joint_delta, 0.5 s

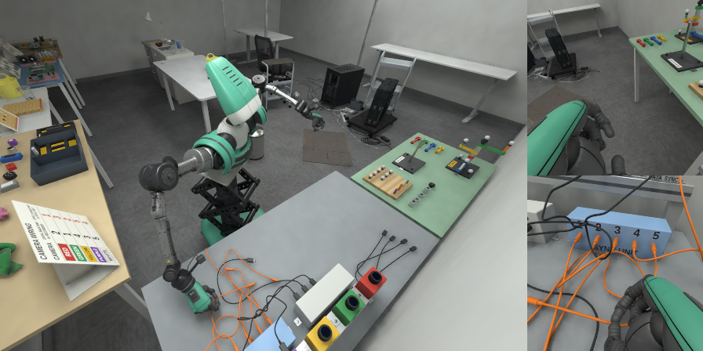R joints 19 118 -79 92 56 31 95, 300 -644 813, 31 39 -87, 76 -65 -2, 0, tips 17 38 107, 19 51 108, 7 45 62, -10 43 56, -22 42 51. L joints 60 117 -55 131 -121 55 -69, 440 470 990, 44 -20 -88, -42 -91 0, 14, tips 17 -27 107, 17 -68 108, 6 -43 74, -10 -40 66, -21 -39 59. Torso joints 213. Base. Camera 560 -865 1748, -26 69 -68, 93 38 2

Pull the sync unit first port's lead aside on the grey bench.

R489466424382494617523500t501508496i502493495m500500500r500500500l501499501 L500500500500500500500499t500500500i500500500m500500500r500500500l500500500 B500500500
